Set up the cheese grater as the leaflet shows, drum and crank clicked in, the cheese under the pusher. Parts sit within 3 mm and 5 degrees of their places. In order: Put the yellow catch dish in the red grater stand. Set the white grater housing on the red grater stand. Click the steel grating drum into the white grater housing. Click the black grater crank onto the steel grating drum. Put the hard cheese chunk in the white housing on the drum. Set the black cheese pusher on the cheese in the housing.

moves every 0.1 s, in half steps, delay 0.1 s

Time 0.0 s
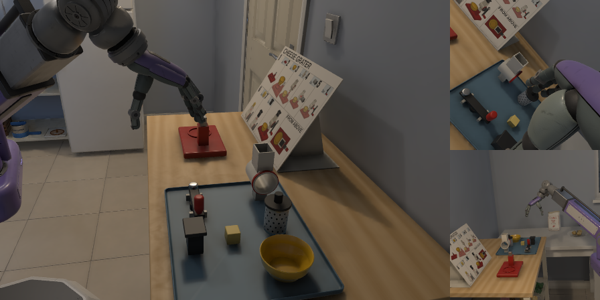C527 R476562403500600500590500544093t515490622i521603619m504605623r487605619l472601598e434525397

hold
B495500500
B484500500
B473500500
R493496497 B472500500
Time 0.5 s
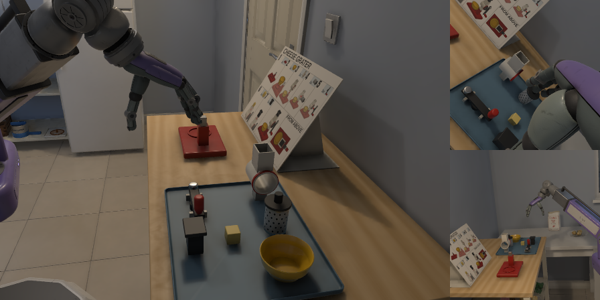C527 R473562401500600500590500544093t515490622i521603619m504605623r487605619l472601598e431525395

B483500500
hold
hold
hold
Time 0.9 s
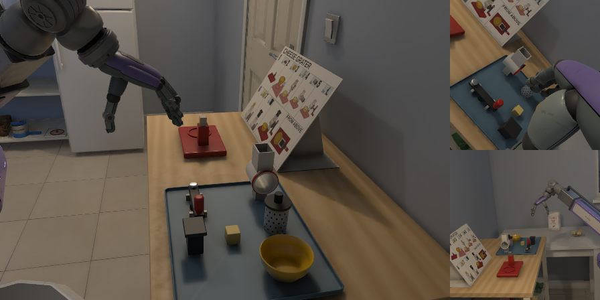C527 R467562398500600500590500544093t515490622i521603619m504605623r487605619l472601598e424525392

hold
hold
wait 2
Rt500497500i500504499m500501500
Rt500489497i500512494m500508496r500504498l500501499
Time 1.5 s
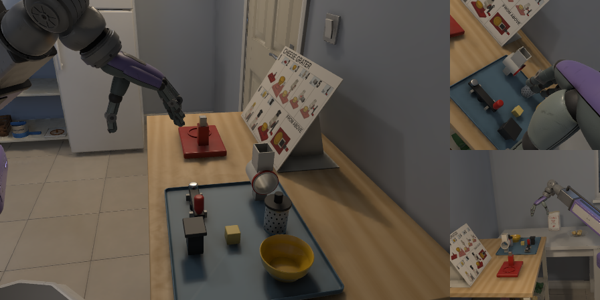C527 R467562398500600500590500544093t515490622i521603619m504605623r487605619l472601598e425525392

Rt499481492i500518489m500515491r500510494l499507495
Rt500478486i500522483m500521485r500524484l499513490
Rt498484487i500514487m500518484r500520485l497518483
Rt500492490i500507491m500512489r500512490l497515483
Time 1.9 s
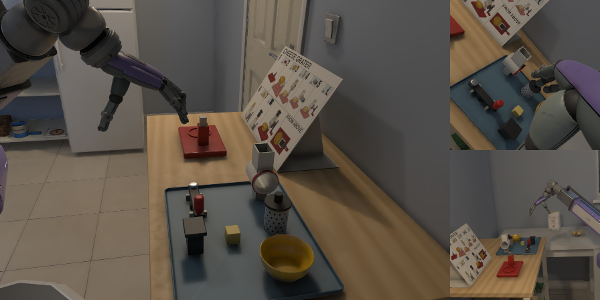C527 R467562398500600500590500544093t514472615i521623609m504620614r487618612l471609594e425525392

Rt501497495i500503496r500505494
Rt501499498r500504496
R500500500
R520504493500502500500i500500499r500501499
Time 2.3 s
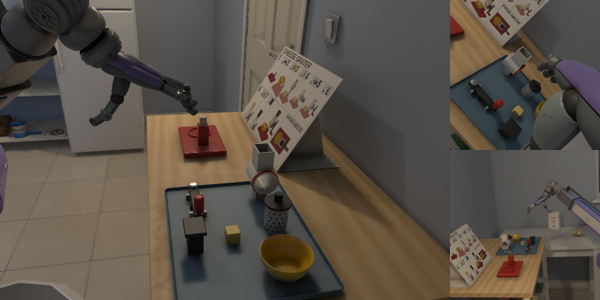C527 R467562398500600500590500544093t515463605i521630600m504632603r487631601l468624577e425525392

R543508484500506500500
R570514475500510500500
R589518469500512500500
R599522467500512500500
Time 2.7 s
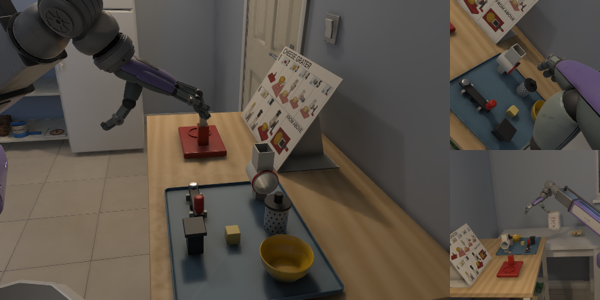C527 R474563395500600500591500541093t515463605i521630599m504632603r487632600l468624577e431526390

R601522466499514498500
R599522464499514498500
R599524464499514498500
R598528465499514498500
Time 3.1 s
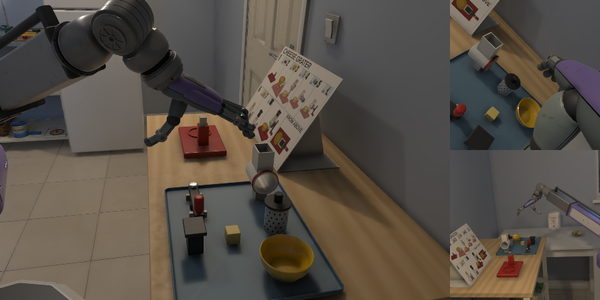C527 R494568388499600500594501533093t515463605i521630599m504632603r487632600l468624577e449528385

R595534467499514498500
R592546467499512498500
R587556468499510498500
R578566472500508497500
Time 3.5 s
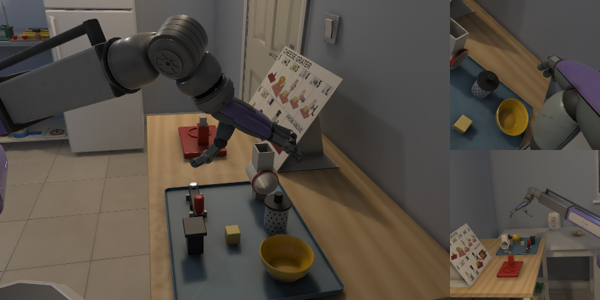C527 R514575382499600500597501524093t515463605i521630599m504632603r487632600l468624577e467534380

R573572475
R561574479
R551572481
R537560486
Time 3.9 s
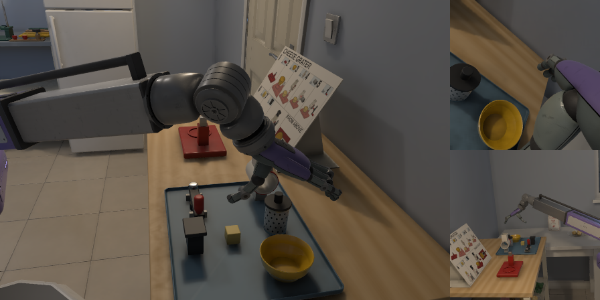C527 R529590376499600501598501521093t515463605i521630599m504632603r487632600l468624577e481546376

R526546492
R514526495
R504510499499500498500
hold
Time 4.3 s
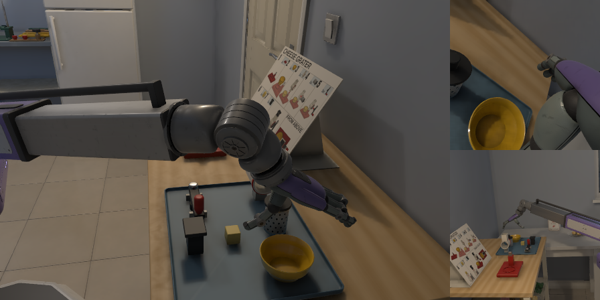C527 R535600374500600501598500521093t515463605i521630599m504632603r487632600l468624577e486555374

hold
hold
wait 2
R496494501
hold
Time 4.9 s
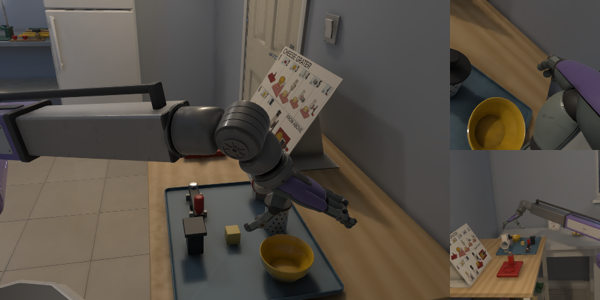C527 R535600374500600500598500521093t515463605i521630599m504632603r487632600l468624577e486555374

hold
hold
R497520502t500502502i500497503m500497503r500497503l501498503
R492542503t500506504i500494506m500493506r500493506l502495506
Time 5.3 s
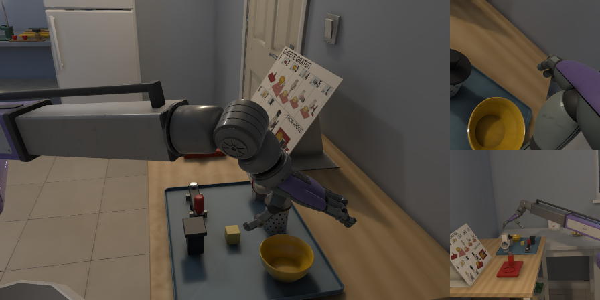C527 R535600374500600500598500521093t515463605i521630599m504632603r487632600l468624577e486555374

R492562503t500508507i500491508m500490508r500490508l503493509
R494566502t500509508i500490509m500489509r500489509l503492509
R497556502t500511507i500489508m500489508r500489508l502492508
R497544502t500510505i500489508m500489508r500490508l501492508
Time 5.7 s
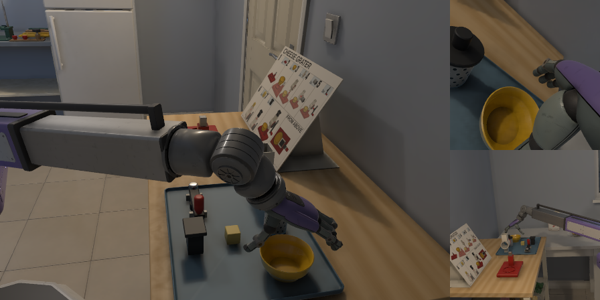C527 R534612375500600500598500521093t515472613i521620609m504620613r487620610l471615587e485564375

R498530501t500510505i500489507m500490507r500490507l500491507
R497524500i500489506m500490506r500489506l500490507
R497512500t500502501i500490505m500489503r500489504l500491506
R498504501t500491496i500490504m500489502r500489502l500492505
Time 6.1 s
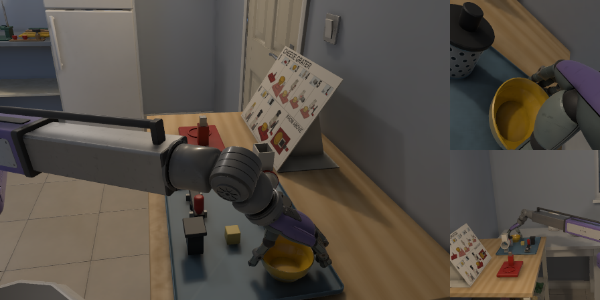C527 R534619375500600500598500521093t515483619i521606618m504607622r487607619l471604597e484571375

Rt500488494i500502499m500489501r500490500l500493504
R497500500498498501500m500490500r500490500
Rm500496500r500497500l501497502
Rt500501500i500499500m500501500r500501500l501499500
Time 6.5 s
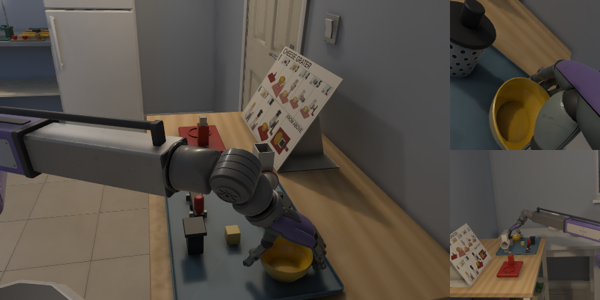C527 R534619375500600500598500522093t515472614i521607617m504594623r488594620l471595602e484571375

Rt500509504i500495502m500499500
Rt501515506i500492503m500497500
Rt500501500i500501500m500499500r500499500l500499500
Rt500499499m500497500r500496500l500496502
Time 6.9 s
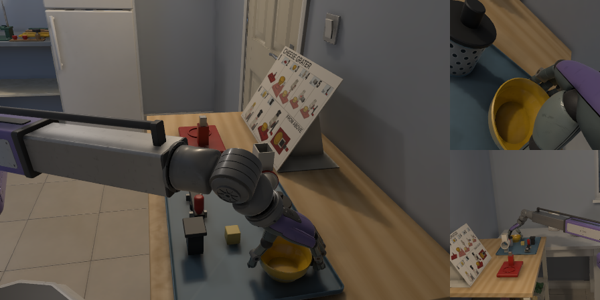C527 R534619374500600500598500522093t515483619i521602619m504592623r487596620l472595602e485571375

Rt500502500i500501500m500499500r500499500l500499500
Rt500512504i500495502m500497500
Rt501519505i500490503m500494500r500501500l500501500
Rt501516503r500499500l500499500
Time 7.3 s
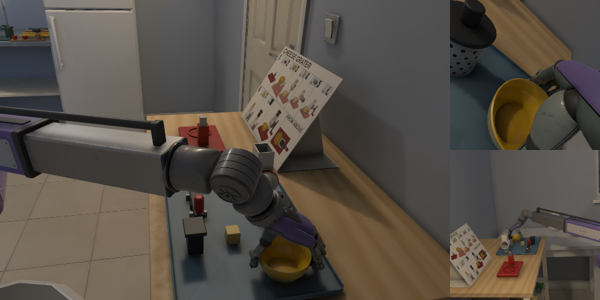C527 R534619374500600500598500522093t515487620i521603619m504591623r487594620l472593603e485571375

Rt500513502i499489503m500491499r500497500l500497501
R501484502t499510501i499487503m500489499
R501456502m500488499
R500422503t498509501i500487503
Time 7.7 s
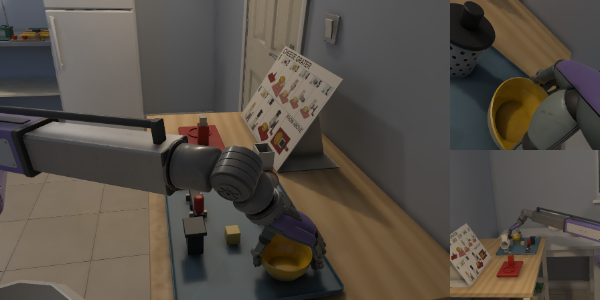C527 R534617375499600500598501522091t516492621i521603619m504592623r488591620l472591603e485571375

R495396506
R490384514
R487386526
R478394545
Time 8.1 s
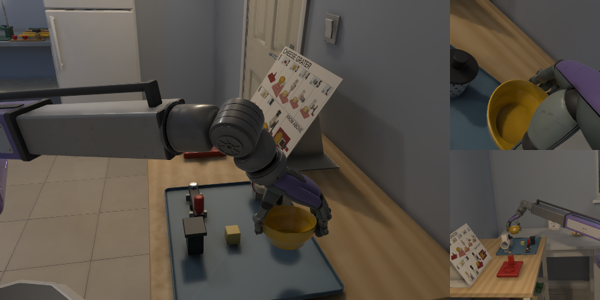C527 R533597376500600500598500522090t516491621i521601620m504592623r488591620l472591603e484555376

R469406564t497509501
R463426580
R458446593
R454466601
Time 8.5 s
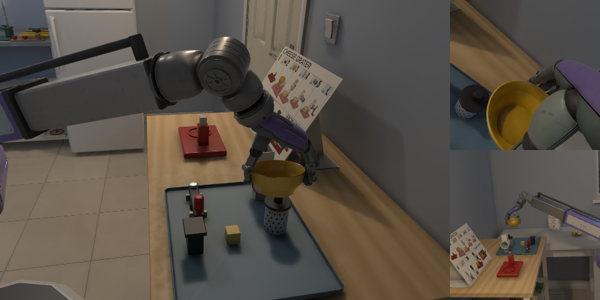C527 R527580390500600499598500522090t515491621i522600620m504592623r488591620l472591603e479539386

R450482606
R450494606
R450496606
R449496607t497509501m501488500
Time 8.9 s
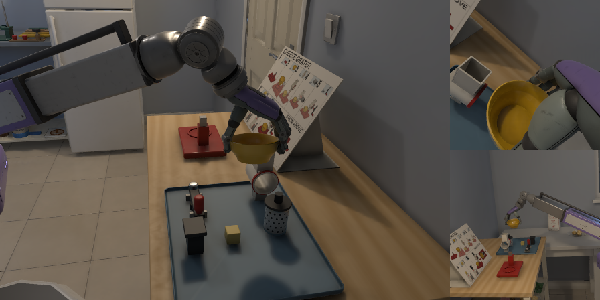C527 R517577411500600499598500521090t515491621i522600620m504592623r488591620l472591603e469536405

R449498607
R450500606
R451498608
R453498607
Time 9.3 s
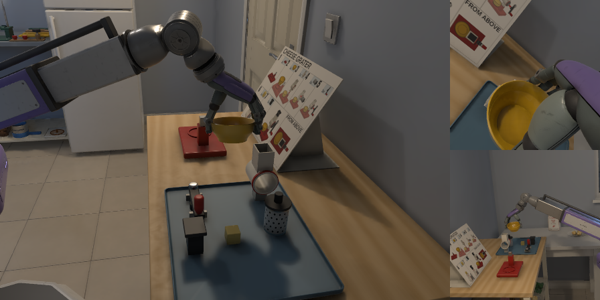C527 R507577433500600499598500521090t515491621i522600620m504592623r488591620l472591603e459536423

R453502607
R454506608
R457506609
R462508603
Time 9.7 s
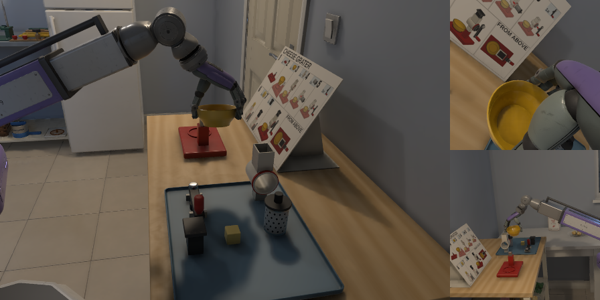C527 R498578455500600499598500521090t515491621i522600620m504592623r488591620l472591603e450538442

R466510597t498508500m501487499
R470512592
R471514591
R473516590
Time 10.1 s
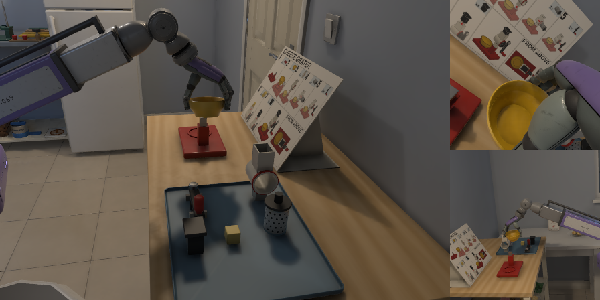C527 R491580474500600499598500521090t515491621i522600620m504592623r488591620l472591603e443540458

R476518591
R477520589
R479520588
R479520588
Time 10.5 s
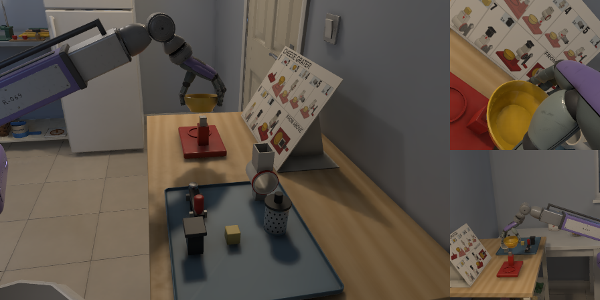C527 R487585493500600499598500522090t515491621i522600620m504592623r488591620l472591603e439543474

R481520587
R483520576
R485514562
R490508539
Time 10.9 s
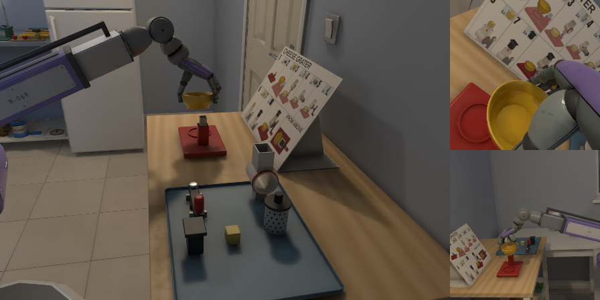C527 R483589510500600499598500521090t515491621i522600620m504592623r488591620l472591603e436547488

R494502516
Rt499508501i498490503
hold
hold
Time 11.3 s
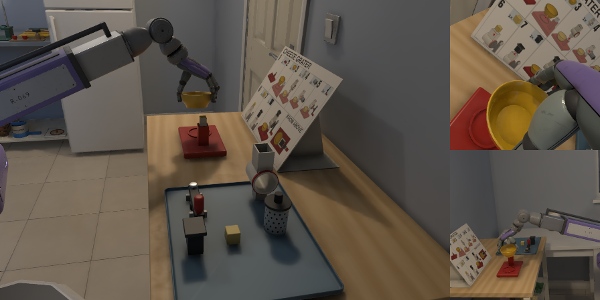C527 R482590513500600499598500522091t515491621i522601620m504592623r488591620l472591603e435548493

hold
hold
R500498497
R502498496
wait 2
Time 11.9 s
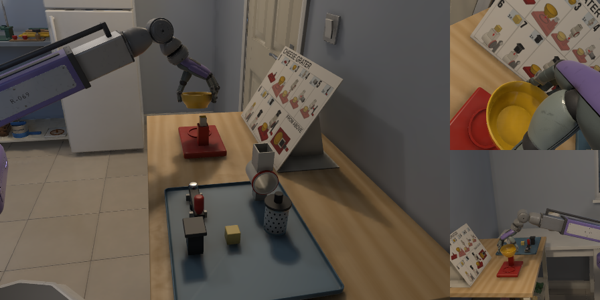C527 R482590513500600500598500522091t515491621i521601620m504592623r488591620l472591603e435548492

hold
R500510500507502500500
R503520500516502501500
R504534499524500503500
R507542500530500504500
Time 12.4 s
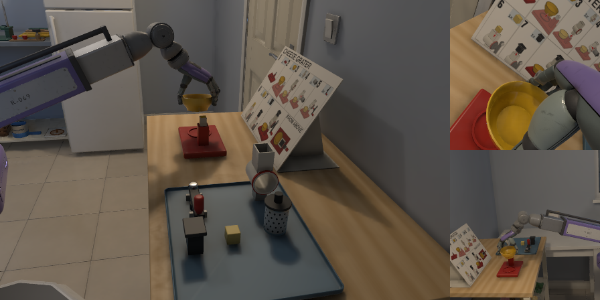C527 R483593514499600506598500521091t515491621i521601620m504592623r488591620l472591603e435550491

R506556501526502502500
R504562499516502501500
R502560499
R500552500503500500500
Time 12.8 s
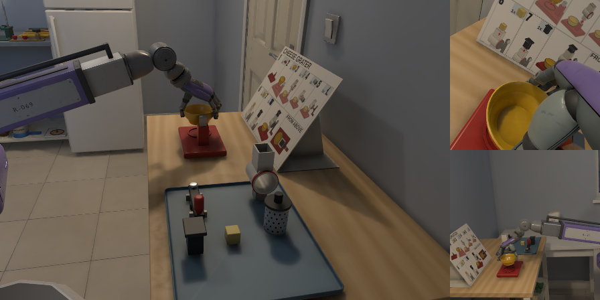C527 R484605515497598520598498520091t515491621i521601620m504592623r488591620l472591603e436561485

R499536498
R499524498
R499516498
R499514498
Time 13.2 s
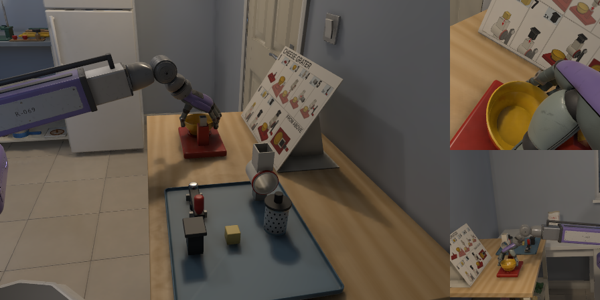C527 R484612515497598521598498520091t515491621i521601620m504592623r488591620l472591603e436568484

hold
R499500498
R499500498
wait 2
Rt499504501i500494502m500494500
R499498498t499500500i500501500m500501500
Rt500500499r500501500
Rt500500499l500501500
Rt500499499i499500500m501500500r500502500l500502499
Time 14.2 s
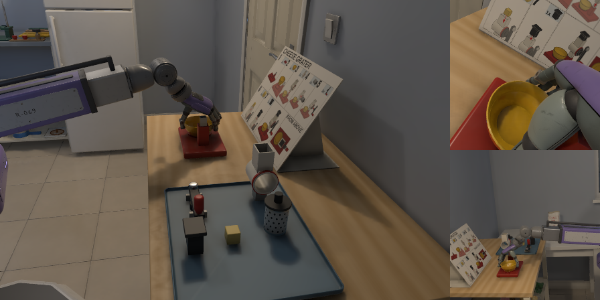C527 R484614515497598521598498520093t515489621i522603619m504593623r488592620l472591603e436570485

R499496498t500498499m500501500r500502500
Rt501494498i500504498m500505500r500506500l500504498
R499496498t500490496i500509495m500514499r500509501l500510494
R499494498t501488496i500513492m500518495r500518496l500515491
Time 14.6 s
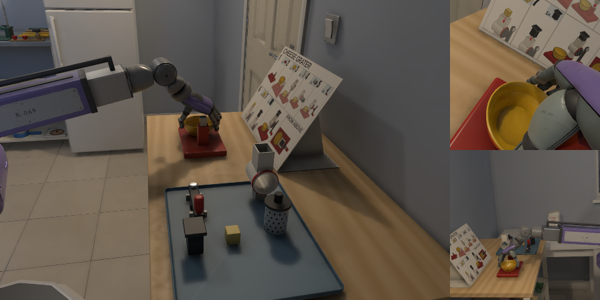C527 R484613515497598521598498520093t516485619i521606618m504597623r487596620l472595602e436570485

R499488498t498489495i500511493m500516493r500517493l499517488
R500464500497500500500t499492493i500508494m500513492r500517490l499512491
R499438498492500499500t499496495i500503497l499507494
R501410494487500499500t502500499i500500499
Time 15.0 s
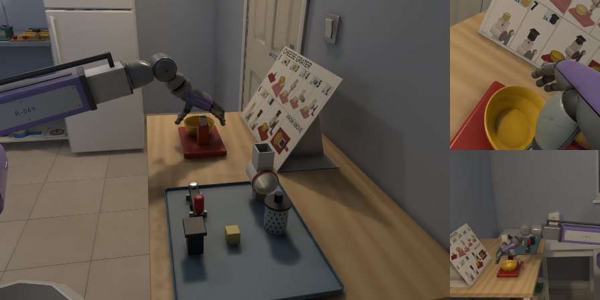C527 R484609515498598520598498520093t510474614i521619610m504617615r487618612l471613589e436567485

R503396483484500499500t506499499
R510394461484500499500t504500501
R513406442484500499500t501501502
R519424426486500498500
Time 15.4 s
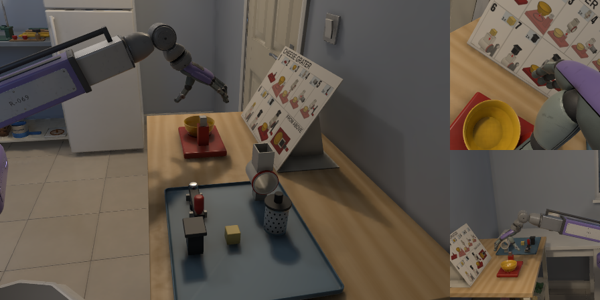C527 R485589509499600510598499520093t515473614i521618610m504620614r487621610l471615588e437550486

R519442423486500498500
R516460432489500498500
R511472450492500499500
R506486474
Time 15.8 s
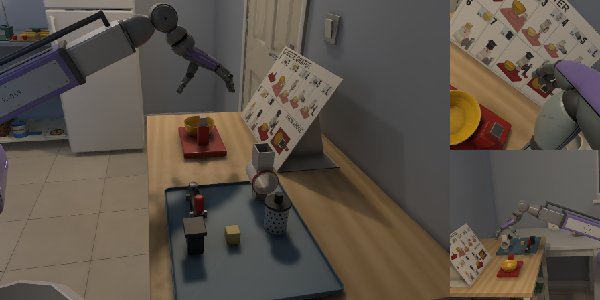C527 R489578496500600501598499520093t515474615i521618610m504620614r487621610l471615588e440539478

hold
hold
R499498498
hold
R505498487t500504501i500496503m500496503r500496503l501498502
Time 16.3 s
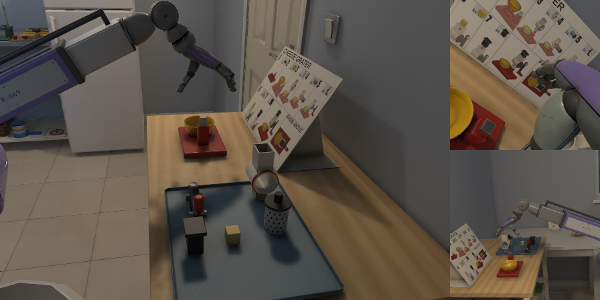C527 R490577493500600500598500520093t515474615i521618610m504620614r487621610l471615588e441537476

R519500467t500508503i500493505m500493505r500493505l501494505
R534502441t500510504i500490506m500490506r500490506l501492507
R545502422t500510505i500490506m500489506r500490506l500490507
R551502410500498500500i500490505m500489504r500489505l500491506
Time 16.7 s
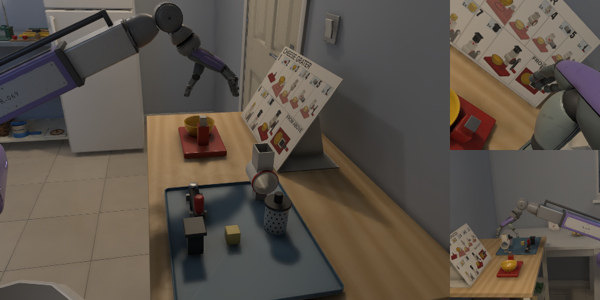C527 R494578486500600500598500520093t515483618i521610615m504611619r487612615l472608594e444537471

R553504406t500504502i500496502m500496502r500496502l500496503
R553504406t500503501i500496502m500497501r500497501l500497502
R553504406t500505501r500497501
R552502407l500498501
